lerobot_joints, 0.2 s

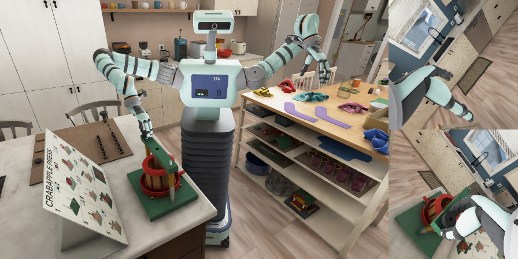R joints 98 96 -95 123 -89 48 168, 422 -262 215, -1 0 -100, 74 67 0, 42, tips 12 12 104, 18 66 106, 3 67 106. L joints 53 134 -18 122 140 -93 79, 311 390 423, 0 0 -100, -91 -42 0, 81, tips 13 10 103, 18 -89 104, 3 -90 105. Torso joints 332. Base. Camera 1145 -37 644, -87 -3 -49, -4 100 1
{"right_j1.pos": 97.7, "right_j2.pos": 96.0, "right_j3.pos": -94.9, "right_j4.pos": 122.6, "right_j5.pos": -89.4, "right_j6.pos": 47.6, "right_j7.pos": 168.4, "right_grip.pos": 52, "right_thumb_x.pos": 12.4, "right_thumb_y.pos": 11.7, "right_thumb_z.pos": 104.5, "right_index_x.pos": 18.1, "right_index_y.pos": 66.4, "right_index_z.pos": 105.6, "right_middle_x.pos": 3.3, "right_middle_y.pos": 66.6, "right_middle_z.pos": 105.5, "left_j1.pos": 52.8, "left_j2.pos": 134.4, "left_j3.pos": -18.4, "left_j4.pos": 121.9, "left_j5.pos": 139.9, "left_j6.pos": -92.5, "left_j7.pos": 79.1, "left_grip.pos": 100, "left_thumb_x.pos": 12.7, "left_thumb_y.pos": 10.3, "left_thumb_z.pos": 103.3, "left_index_x.pos": 17.8, "left_index_y.pos": -89.0, "left_index_z.pos": 104.3, "left_middle_x.pos": 3.4, "left_middle_y.pos": -89.5, "left_middle_z.pos": 105.2, "t1.pos": 331.8, "forward.pos": 0.0, "left.pos": 0.0, "turn_left.pos": 0.0}

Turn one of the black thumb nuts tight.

{"right_j1.pos": 96.9, "right_j2.pos": 95.7, "right_j3.pos": -94.4, "right_j4.pos": 121.1, "right_j5.pos": -84.7, "right_j6.pos": 48.0, "right_j7.pos": 160.6, "right_grip.pos": 53, "right_thumb_x.pos": 12.5, "right_thumb_y.pos": 11.8, "right_thumb_z.pos": 104.5, "right_index_x.pos": 18.1, "right_index_y.pos": 66.5, "right_index_z.pos": 105.6, "right_middle_x.pos": 3.3, "right_middle_y.pos": 66.8, "right_middle_z.pos": 105.5, "left_j1.pos": 52.8, "left_j2.pos": 134.3, "left_j3.pos": -18.3, "left_j4.pos": 121.9, "left_j5.pos": 139.8, "left_j6.pos": -92.6, "left_j7.pos": 79.1, "left_grip.pos": 100, "left_thumb_x.pos": 12.7, "left_thumb_y.pos": 10.3, "left_thumb_z.pos": 103.3, "left_index_x.pos": 17.8, "left_index_y.pos": -89.0, "left_index_z.pos": 104.3, "left_middle_x.pos": 3.4, "left_middle_y.pos": -89.5, "left_middle_z.pos": 105.2, "t1.pos": 331.8, "forward.pos": 0.0, "left.pos": 0.0, "turn_left.pos": 0.0}
